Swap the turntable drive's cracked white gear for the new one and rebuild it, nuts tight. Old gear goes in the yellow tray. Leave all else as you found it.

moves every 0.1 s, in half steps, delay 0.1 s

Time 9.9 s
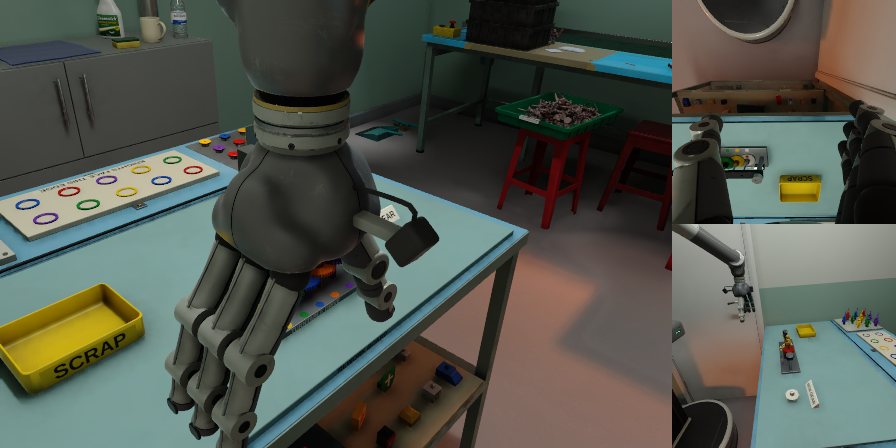C529 R494572333500600500428500431152t500408676i530590678m500590678r470590678e577454315

hold
Ri500503499r500503499
Ri500513494r500513494
Ri500520490r500520490
Ri500528483r500528483
Ri500522485r500522485
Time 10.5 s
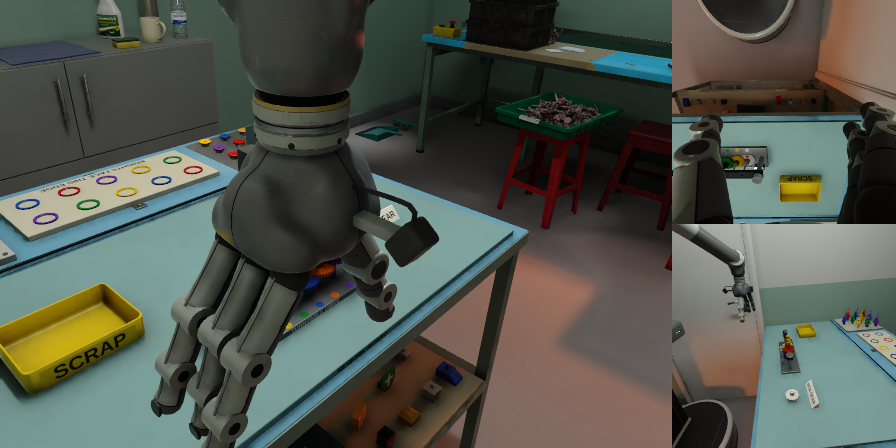C529 R494572333500600500428500431152t500408676i530606671m500590678r470606671e577454315

Ri500512491r500512491
Ri500506495r500506495
Ri500503497r500503497
Rt500501500m500499500
R500496500t500509500m500491500
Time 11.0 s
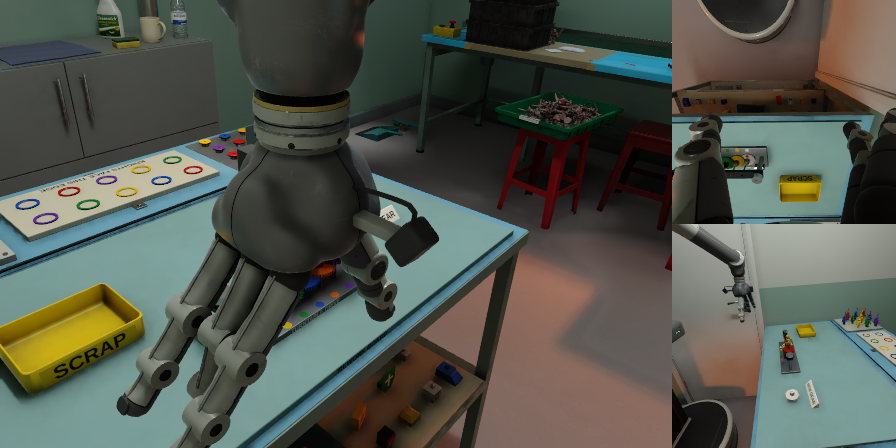C529 R494572333500600500428500431152t500407676i530623659m500590678r470623659e577454315

R500492500t500512500m500488500
R500476500t500511499m500489499
R500456500t500509499m500490499
R503442500t500507500m500489500
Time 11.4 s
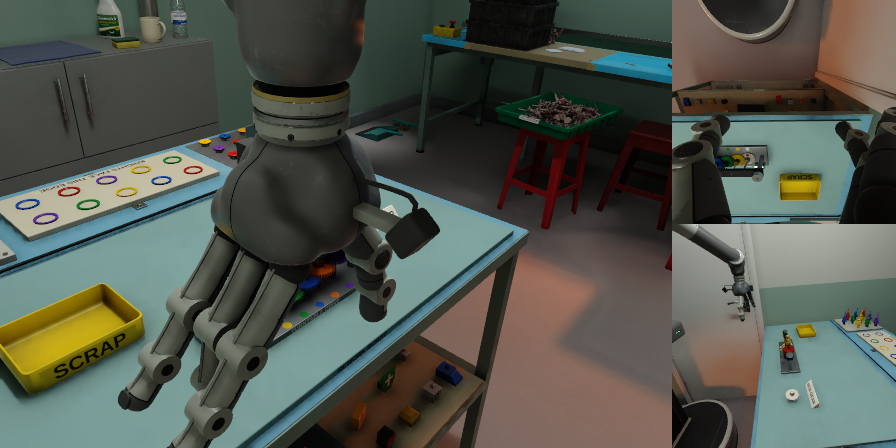C529 R494570333500600500428500431136t500418676i530621660m500578678r470621660e578453314

R502438501t500507500m500488500
R500450500t500507500m500488500
R498470499t500507500m500488500
R500486500t500508500m500488500
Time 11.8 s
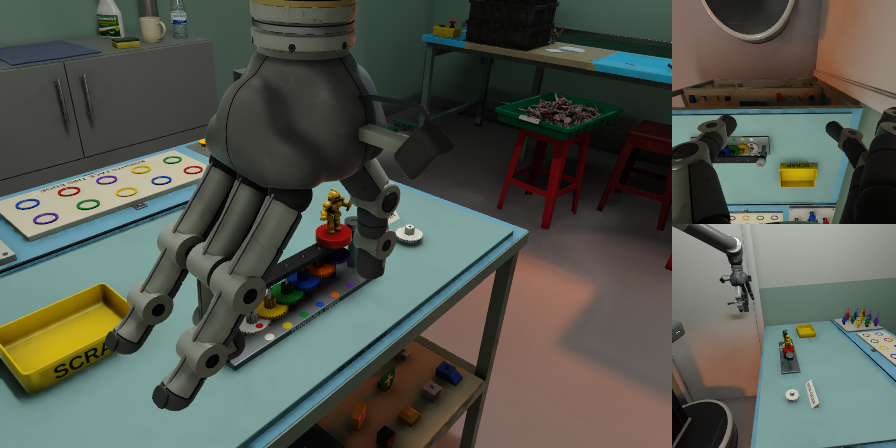C529 R494558333500600500428500431114t500427676i530621660m500564678r470621660e583451312

Rt500508500m500488500
Rt500509500m500488500
Rt500509499m500495500
Rt500510499m500496500
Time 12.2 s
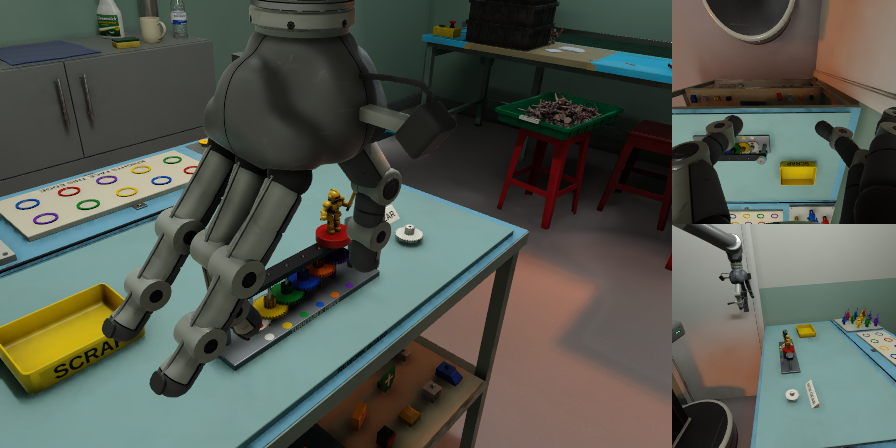C529 R494556333500600500428500431092t500435676i530621660m500550678r470621660e584451312

Rt500510500m500498500
Rt500510500 B502500499
Rt500504500 B512500495
Rt500506500i500502498m500487499r500502498 B527500490
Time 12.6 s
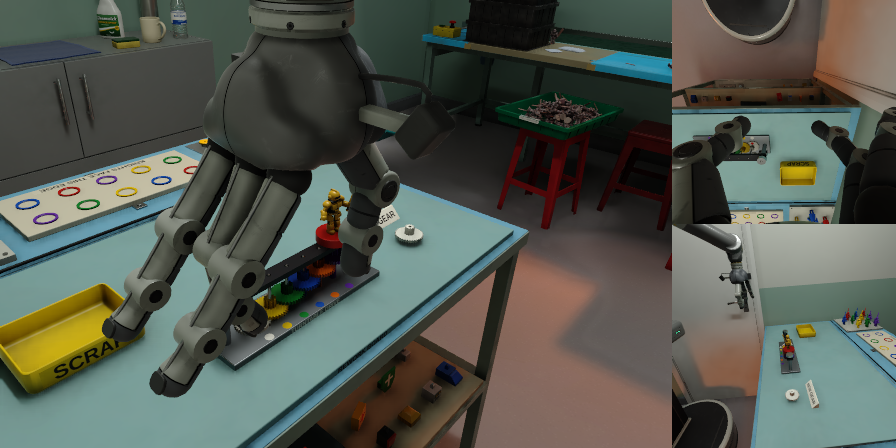C529 R494556333500600500428500431077t500446676i530621660m500546678r470621660e583451312

Rt500501500i500504497m500499500r500504497 B541499484
Rt500507500i500503497m500493499r500503497 B551499480
R499500502t500503500i500504496m500506500r500504496 B556499480
Ri500502498r500502498 B555499481
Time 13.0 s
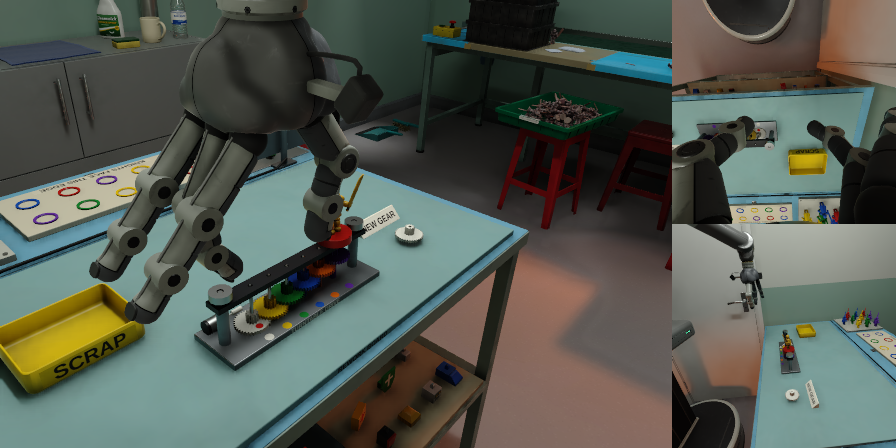C529 R485556351500600500425500434068t500450676i530623659m500541678r470623659e573451326

B548499481
B538499485
B525500491
hold
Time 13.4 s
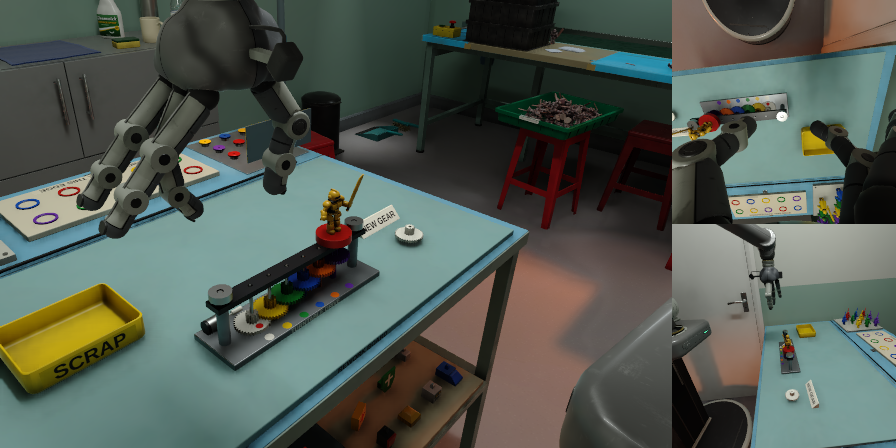C529 R474556374500600500421500438070t500452676i530625657m500545678r470625657e561451344

hold
hold
hold
hold
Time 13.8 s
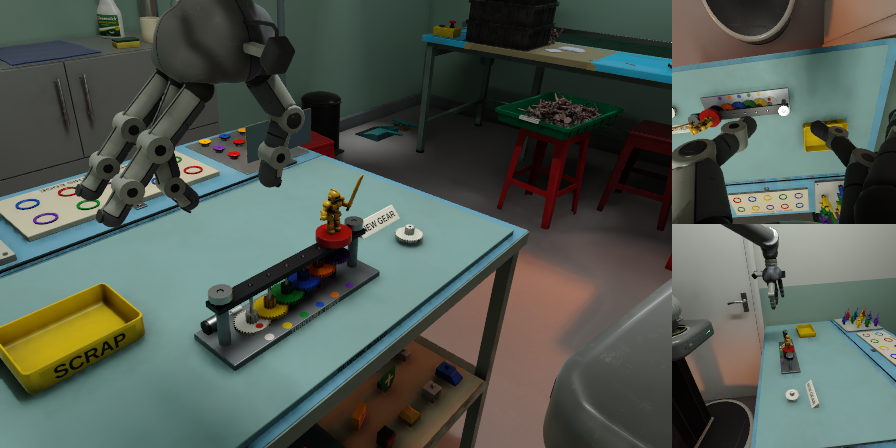C529 R473556376500600500421500438070t500452676i530625657m500545678r470625657e560451346

hold
hold
hold
R501502503500502500500
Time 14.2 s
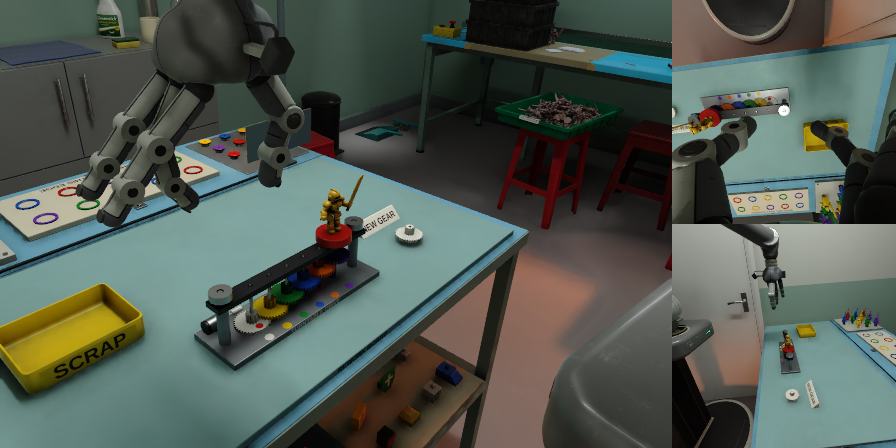C529 R473556376500600500421500439070t500452676i530625657m500545678r470625657e560451346

R504504505499504497500
R507506507500506496500
R510508511500508496500
R513510513499510494500e499504516
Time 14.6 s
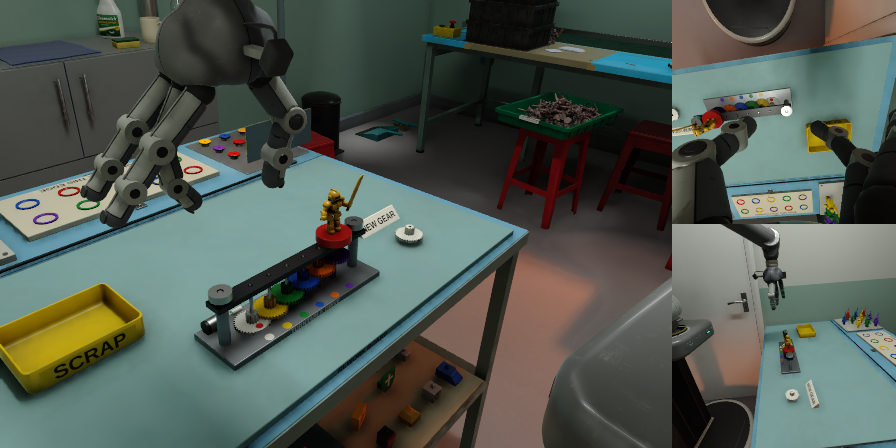C529 R474557377502600500419501441070t500452676i530625657m500545678r470625657e559451347

R517512515500512493500e498506522
R516514519500516493500e496506521
R519514519500518493500e495506523
R521516523499520490500e496508526
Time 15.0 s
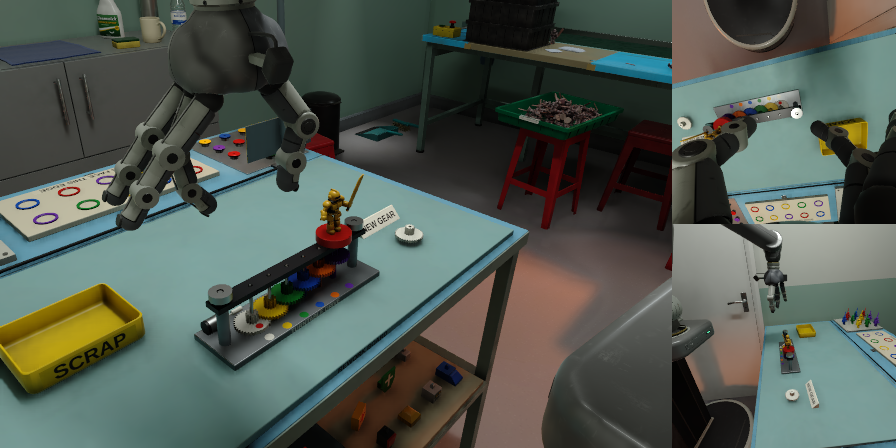C529 R477559381506600499414505449070t500452676i530625657m500545678r470625657e558452350

R525516528500520488500e495508530
R525516528502522489500e499508532
R528516527502526489500e502510534
R531516529500526488500e503512537
